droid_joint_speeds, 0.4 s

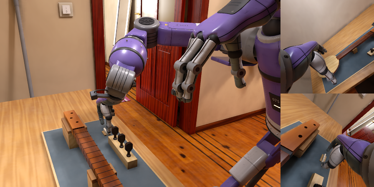R joints 128 33 -113 93 -108 100 -36, 552 -226 43, 0 0 -100, 11 -99 0, 29, tips 15 16 125, 15 78 125, 6 43 74, -10 40 66. L joints 141 61 -70 119 83 -97 56, 478 214 324, 0 0 -100, -100 0 0, 96, tips 15 12 123, 21 -106 124, 4 -106 125, -13 -107 122. Torso joints 335. Base. Camera 719 516 452, -34 -87 -36, -93 36 1

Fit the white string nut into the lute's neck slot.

[-0.06, -0.01, -0.02, -0.03, -0.04, -0.05, 0.02, 0.76, 0.000, 0.015, 0.000, 0.000, -0.013, 0.000, 0.000, 0.000, 0.000, 0.000, 0.000, 0.000, 0.00, 0.00, 0.00, 0.00, 0.00, 0.00, 0.00, 0.00, 0.000, 0.000, 0.000, 0.000, 0.000, 0.000, 0.000, 0.000, 0.000, 0.000, 0.000, 0.000, 0.000, 0.000, 0.000, 0.000]
